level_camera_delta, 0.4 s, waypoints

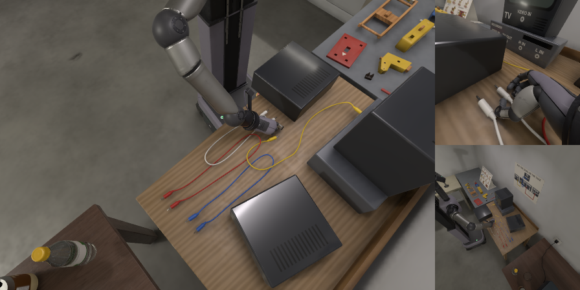R 184 780 429, 30 81 50, 87 -1 -50, 13, tips 14 22 90, 14 58 91, 5 37 62, -9 33 55. Base. Camera 1560, -1 92 40, 100 2 0

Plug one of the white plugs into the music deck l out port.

R500501500500500500493t500504500i500495500m500500499r500500499 B500500500
